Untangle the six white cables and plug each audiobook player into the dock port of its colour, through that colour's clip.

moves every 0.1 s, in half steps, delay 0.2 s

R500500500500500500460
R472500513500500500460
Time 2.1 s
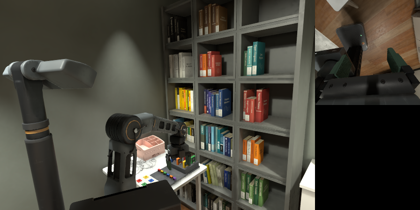C510 R516618460500600500596500529094e464544397

R427502530500500500460
R394502543500500500460
R383504547500500500460
R385504548500500500460
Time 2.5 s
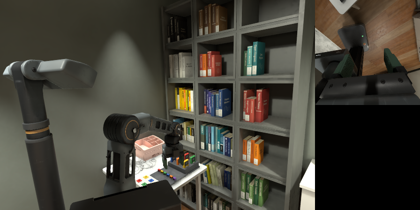C510 R503618465500600500596500529070e461543396

R386504546
R384504541
R383504534
R381504524
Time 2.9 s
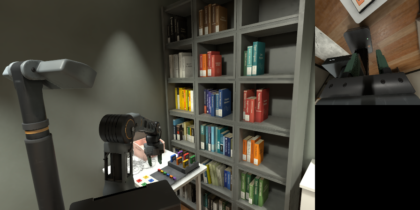C510 R482619473501600500596499529038e459543396

R379502514
R376502511
R375504508
R375504508
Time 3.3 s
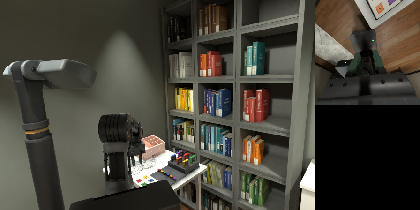C510 R457619478501600500596499529030e457543397

R376504506
R405502505
R455502501
hold
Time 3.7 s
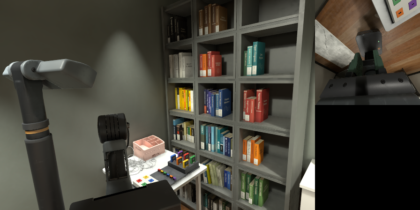C510 R430620479501600500596499529030e453544401

hold
R499500502
B500500498
B500500492
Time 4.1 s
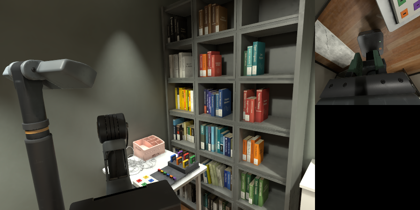C510 R429620479500600500596500529030e453544402

B500500484
B500500475
R502500501 B500500467
B500500459
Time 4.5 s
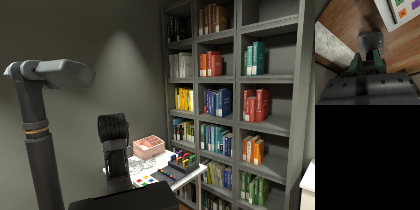C510 R433620480500600500597500526030e454544402

B500500452
B500500446
R503500499500502500500 B500500441
B500500435
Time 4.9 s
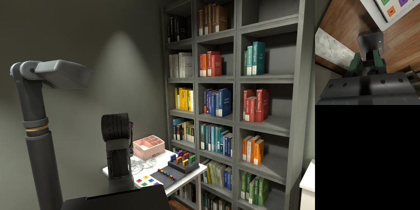C510 R445620483500600500599500515030e456544403

B500500429
B500500424
B500500420
B500500417
